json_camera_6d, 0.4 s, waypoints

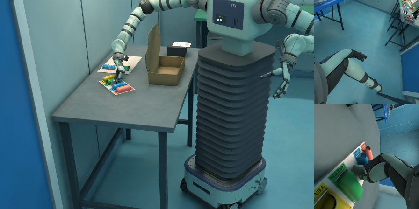R -226 -129 2023, -41 89 19, 51 40 -76, 1, tips 13 31 104, 21 44 106, 3 45 105. L 442 -72 1457, -78 57 28, -36 -76 53, 81, tips 13 10 103, 18 -89 104, 3 -89 105. Base. Camera 876, -2 -88 -47
{"right": {"position": [-0.226, -0.129, 2.023], "rotation": [0.756, 0.216, 0.618, 0.510, 0.397, -0.763], "gripper": 0.001, "thumb": [0.013, 0.031, 0.104], "index": [0.021, 0.044, 0.106], "middle": [0.003, 0.045, 0.105]}, "left": {"position": [0.442, -0.072, 1.457], "rotation": [-0.515, -0.313, -0.798, -0.365, -0.762, 0.535], "gripper": 0.081, "thumb": [0.013, 0.010, 0.103], "index": [0.018, -0.089, 0.104], "middle": [0.003, -0.089, 0.105]}, "base": [0.000, 0.000, 0.000]}

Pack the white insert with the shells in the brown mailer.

{"right": {"position": [-0.231, -0.166, 1.984], "rotation": [0.756, 0.216, 0.618, 0.510, 0.397, -0.763], "gripper": 0.000, "thumb": [0.015, 0.051, 0.096], "index": [0.017, 0.029, 0.099], "middle": [0.003, 0.040, 0.102]}, "left": {"position": [0.442, -0.072, 1.457], "rotation": [-0.515, -0.313, -0.798, -0.365, -0.763, 0.534], "gripper": 0.081, "thumb": [0.013, 0.010, 0.103], "index": [0.018, -0.089, 0.104], "middle": [0.003, -0.089, 0.105]}, "base": [0.000, 0.000, 0.000]}
